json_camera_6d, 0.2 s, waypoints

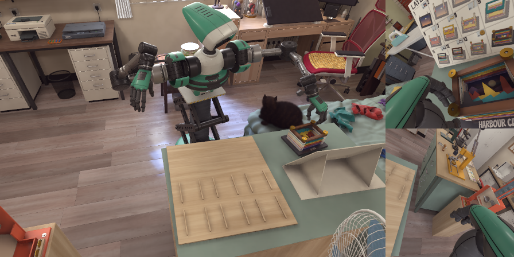R -203 -120 1070, 0 75 66, -27 64 -72, 96, tips 15 -12 123, 21 106 124, 4 106 125, -13 107 122, -28 104 102. L 651 -44 1296, 0 75 66, -67 -49 56, 29, tips 14 -25 124, 23 -69 126, 6 -69 125, -10 -40 63, -21 -39 58. Base. Camera 925, 0 -75 -66
{"right": {"position": [-0.203, -0.120, 1.070], "rotation": [0.964, 0.175, -0.202, -0.267, 0.637, -0.723], "gripper": 0.096, "thumb": [0.015, -0.012, 0.123], "index": [0.021, 0.106, 0.124], "middle": [0.004, 0.106, 0.125], "ring": [-0.013, 0.107, 0.122], "little": [-0.028, 0.104, 0.102]}, "left": {"position": [0.651, -0.044, 1.296], "rotation": [-0.746, 0.437, -0.502, -0.665, -0.495, 0.559], "gripper": 0.029, "thumb": [0.014, -0.025, 0.124], "index": [0.023, -0.069, 0.126], "middle": [0.006, -0.069, 0.125], "ring": [-0.010, -0.040, 0.063], "little": [-0.021, -0.039, 0.058]}, "base": [0.000, 0.000, 0.000]}

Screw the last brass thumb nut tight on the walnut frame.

{"right": {"position": [-0.204, -0.119, 1.069], "rotation": [0.964, 0.175, -0.202, -0.268, 0.638, -0.722], "gripper": 0.096, "thumb": [0.015, -0.012, 0.123], "index": [0.021, 0.106, 0.124], "middle": [0.004, 0.106, 0.125], "ring": [-0.013, 0.107, 0.122], "little": [-0.028, 0.104, 0.102]}, "left": {"position": [0.652, -0.044, 1.295], "rotation": [-0.348, 0.619, -0.704, -0.937, -0.227, 0.264], "gripper": 0.029, "thumb": [0.015, -0.025, 0.124], "index": [0.023, -0.069, 0.126], "middle": [0.006, -0.069, 0.125], "ring": [-0.010, -0.040, 0.065], "little": [-0.021, -0.039, 0.058]}, "base": [0.000, 0.000, 0.000]}
